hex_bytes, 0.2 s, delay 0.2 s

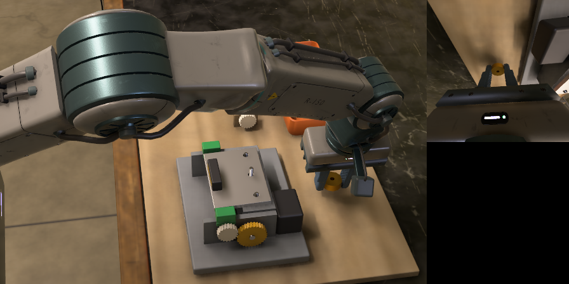R 172 742 732, -4 96 28, -99 0 -13, 27. Base. Camera 784, 0 67 74, 100 0 0

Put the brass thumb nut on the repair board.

80A7FB817800800800FFF800800800
